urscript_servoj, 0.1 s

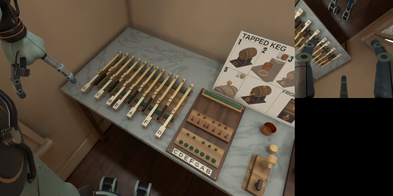R joints -35 -10 102 -6 80 -54, 287 185 339, 1 0 -100, 0 100 0, 142, tips 0 -82 147, 71 41 147, -71 41 147. Torso joints 207. Base. Camera 0 -180 743, 54 11 -84, 17 -98 -2
servoj([-0.6125, -0.1722, 1.7742, -0.1047, 1.3928, -0.9473])
rq_move(0)
set_thumb([0.000, -0.082, 0.147])
set_index([0.071, 0.041, 0.147])
set_middle([-0.071, 0.041, 0.147])
set_torso([0.207])
set_base([0.000, 0.000, 0.0000])

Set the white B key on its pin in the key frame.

servoj([-0.6176, -0.1749, 1.7770, -0.1064, 1.3929, -0.9420])
set_base([0.033, -0.007, -0.0019])
